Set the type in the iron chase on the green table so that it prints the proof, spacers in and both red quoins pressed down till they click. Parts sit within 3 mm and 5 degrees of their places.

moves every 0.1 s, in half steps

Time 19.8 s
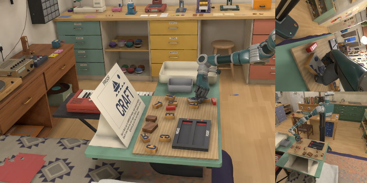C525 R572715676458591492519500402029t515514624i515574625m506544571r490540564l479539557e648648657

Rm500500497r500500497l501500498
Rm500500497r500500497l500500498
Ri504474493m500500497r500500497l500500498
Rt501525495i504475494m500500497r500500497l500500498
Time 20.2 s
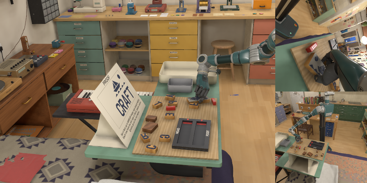C525 R572715676458591492519500402029t515515624i514574625m506544567r491540560l479539554e648648657

R501494498t501522496i503478495m500500497l500501498
R501482498t501521496i503479495m500500497r499501498l500501498
R500466494500502500500t501520496i503480495m500501498
R498452489500506500500t501520497m500501498l500501499
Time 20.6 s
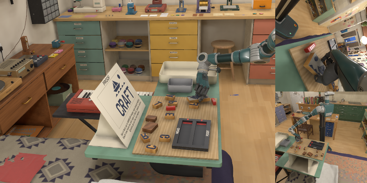C525 R572712676458591492519500402030t515515624i516575626m506544564r490541557l479540552e649647658

R491450469500518500500i502479495r500501499
R480460436501538498500t501525495i502476493l500501499
R471474405501556498500t501527495i502475493r500502499
R461486384501568498500t502527494
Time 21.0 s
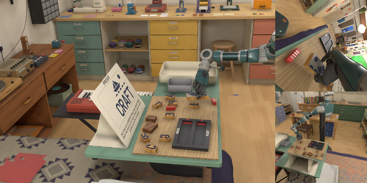C525 R568704664459591503494501400030t515514624i515574625m506545563r490542556l478542551e661650655

R458496376500572500500i503475493
R457500374498572499500
R456500376498570499500t502526495i504476494e513548451
R457500380499568502500e493568431
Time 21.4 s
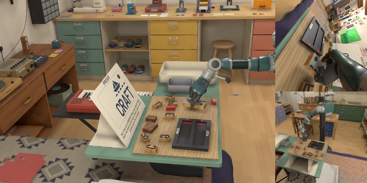C525 R560704640467591524445501417030t515514624i515574625m506545563r490543556l478542551e669658646

R458498383499566502500t501524495i502477494e475592400
R458498383500566500500e455602369
R456498382501568498500e437590359
R454500377501570498500t501523496i503479495e420564381
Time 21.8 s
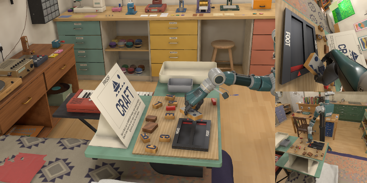C525 R552704617481591537412501453030t515514624i514574625m506545563r490543556l478542551e661678621

R454500375501574498500t501522496e403540407
R455500379501574498500t501521496i503480495e387522426
R456498386503570499500e382510424
R465504409503558499500e402502432
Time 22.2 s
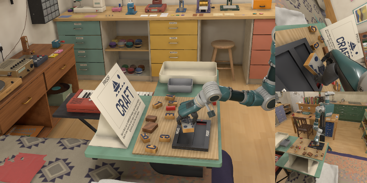C525 R542704593502591542400501504030t515514624i515574625m506545563r490543556l478542551e639684603

R477512433502542501500t501523496i503478495e430496449
R492518465500522500500e466496476
R500518489t501524495i503477494
R504514500
